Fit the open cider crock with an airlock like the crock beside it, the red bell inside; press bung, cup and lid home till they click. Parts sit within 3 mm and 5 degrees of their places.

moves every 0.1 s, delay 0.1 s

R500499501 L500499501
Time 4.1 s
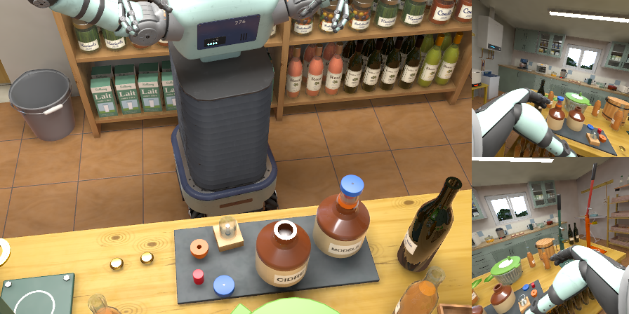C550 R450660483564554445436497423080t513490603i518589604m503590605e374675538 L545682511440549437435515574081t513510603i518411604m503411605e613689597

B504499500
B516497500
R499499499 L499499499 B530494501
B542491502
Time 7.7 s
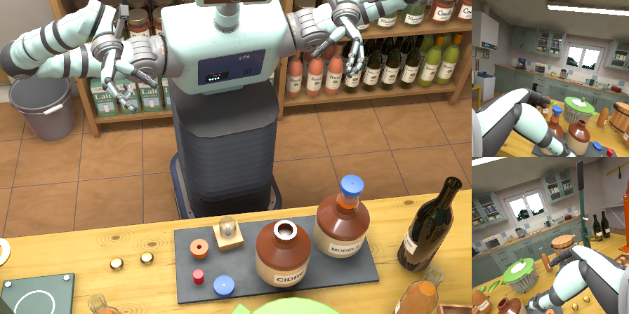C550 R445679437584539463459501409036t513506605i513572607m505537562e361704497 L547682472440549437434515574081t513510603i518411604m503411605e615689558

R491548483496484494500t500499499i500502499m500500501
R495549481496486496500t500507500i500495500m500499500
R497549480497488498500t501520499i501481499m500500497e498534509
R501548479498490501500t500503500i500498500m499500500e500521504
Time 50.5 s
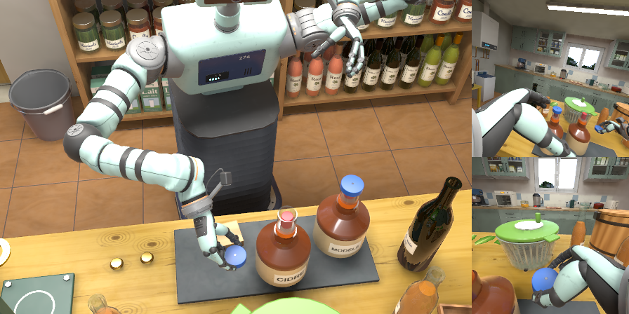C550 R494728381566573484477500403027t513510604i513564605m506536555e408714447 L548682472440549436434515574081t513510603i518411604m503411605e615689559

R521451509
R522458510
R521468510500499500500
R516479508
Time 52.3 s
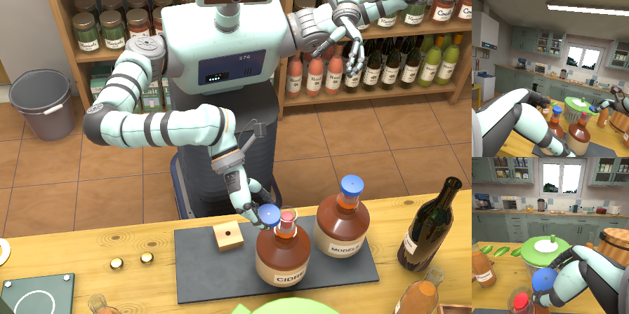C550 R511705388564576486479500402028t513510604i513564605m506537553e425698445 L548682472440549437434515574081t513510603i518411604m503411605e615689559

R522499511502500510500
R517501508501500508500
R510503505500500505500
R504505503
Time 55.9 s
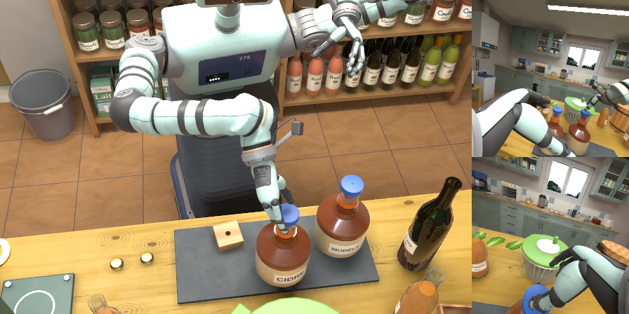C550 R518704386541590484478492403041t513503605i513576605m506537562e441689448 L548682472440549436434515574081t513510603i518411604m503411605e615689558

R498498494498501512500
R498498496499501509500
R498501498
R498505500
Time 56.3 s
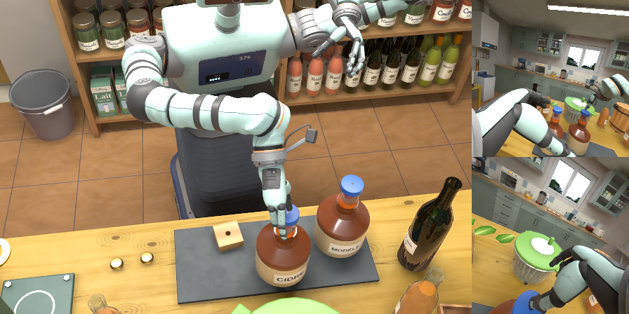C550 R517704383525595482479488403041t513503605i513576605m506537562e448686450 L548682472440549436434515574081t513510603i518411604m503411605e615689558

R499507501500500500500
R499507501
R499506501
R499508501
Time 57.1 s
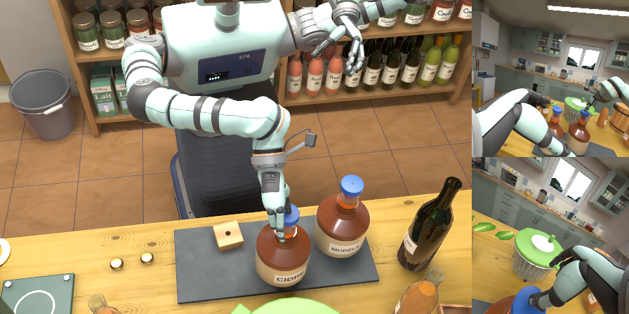C550 R517707384525595483479489403039t515505605i513576605m506537562e447688449 L548682473440549436434515574081t513510603i518411604m503411605e615689558

R501508499
R501512499t495497500
R501515499t495497499
R501516499t494496499
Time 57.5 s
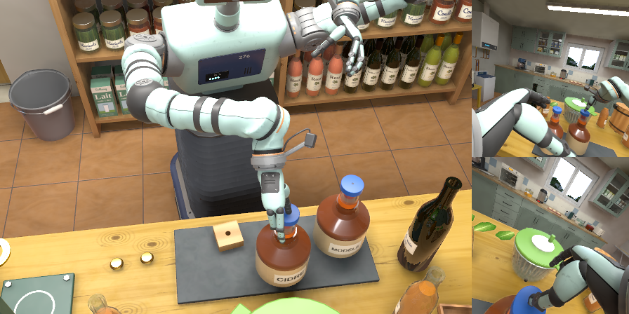C550 R517707384526595484479489403038t516505605i513576605m506537562e447688449 L548682473440549436434515574081t513510603i518411604m503411605e615689558

Rt493495499
Rt492494500
Rt491493500
R501512497
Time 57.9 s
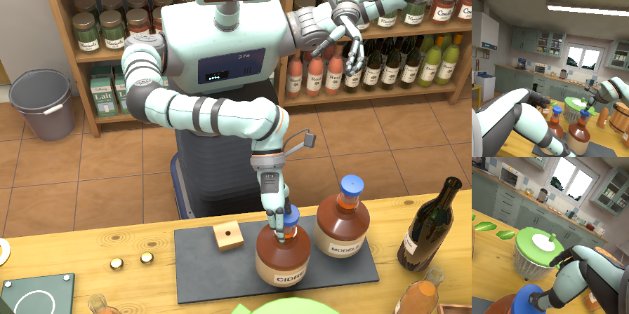C550 R516708384526595484479490403038t516506604i513576605m506537562e447688449 L548682473440549436434515574081t513510603i518411604m503411605e615689558

R501503498t490492500
R501493498t489492499
R497484500497500499500
R491477503497500495500t496494499i500503500
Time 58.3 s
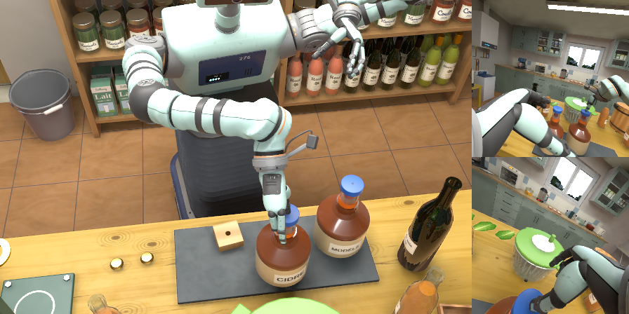C550 R517706383525595484479489403044t508500604i513576605m506537562e448688450 L548683471440549437434515574081t513510603i518411604m503411605e615690558

R483481504498499490500t504494501i500509500
R477490503499499486500t506496501i500508500
R473503502500499483500i500505499
R471513503500499481500t503500500
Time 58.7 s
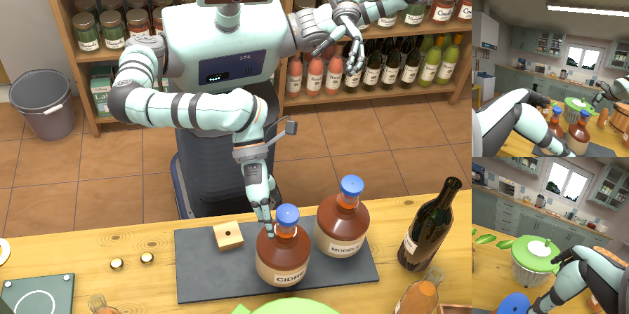C550 R509701384544588482478491403054t511493604i513585605m506537562e431689448 L548682472440549436434515574081t513510603i518411604m503411605e615689558

R470523505500499481500
R470528508501499481500
R473527511501498482500
R477523512500498485500i500504499
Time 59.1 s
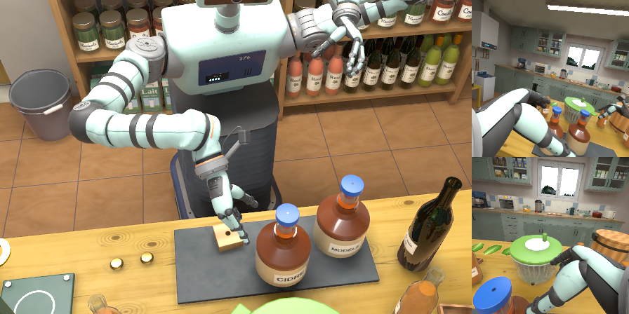C550 R497711387567572483478497403053t512493604i513582606m506537562e408704448 L548682472440549437434515574081t513510603i518411604m503411605e615690558

R484516510500499490500
R491508507501500494500
R496503505501500497500
R498501503500499498500
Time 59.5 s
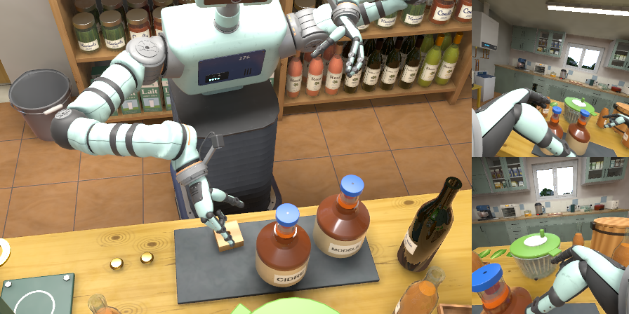C550 R493716390575564483478500402055t512493604i513585605m506537562e400710451 L548682472440549437434515574081t513510603i518411604m503411605e615689558

hold
hold
hold
R500499501
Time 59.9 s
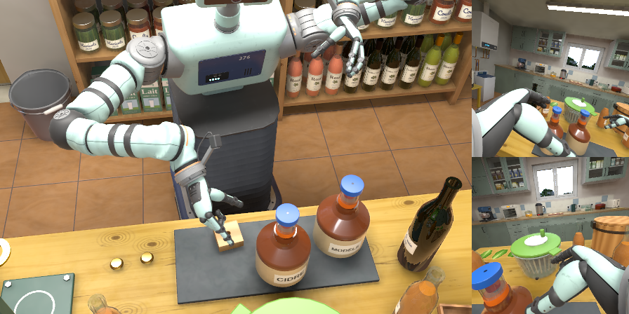C550 R492716390576563484479500402055t512493604i513585605m506537562e399710451 L548682472440549437434515574081t513510603i518411604m503411605e615689558

hold
hold
hold
hold
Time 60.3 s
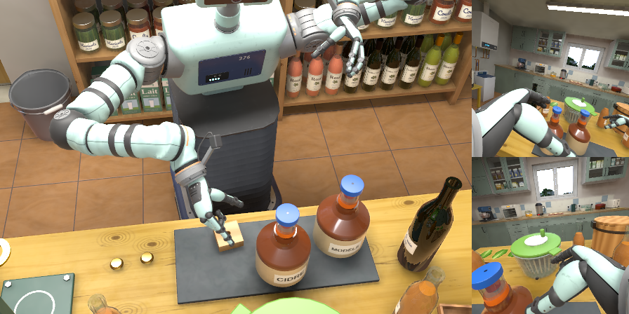C550 R493716390576563484479500402055t512493604i513585605m506537562e399710451 L548682472440549437434515574081t513510603i518411604m503411605e615689558

hold
hold
hold
hold
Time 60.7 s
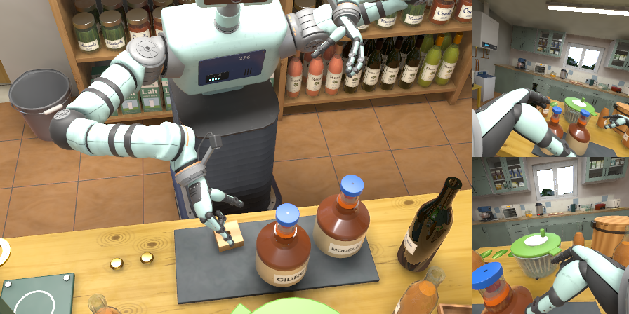C550 R493716390576563484479500402055t512493604i513585605m506537562e399710451 L548682472440549437434515574081t513510603i518411604m503411605e615689558

done
